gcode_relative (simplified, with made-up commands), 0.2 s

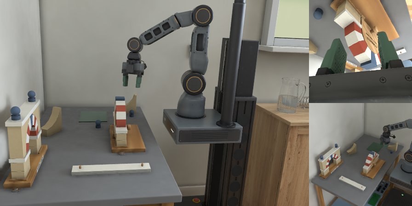R 360 -24 231, 8 14 -99, -89 46 -1, 54. Base. Camera 504 1375 510, -18 -95 -25, -98 17 5

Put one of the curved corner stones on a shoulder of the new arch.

G91 G1 X-15.5 Y-35.5 Z-5.1 A7.2 B-3.9 C-9.4 S54.4
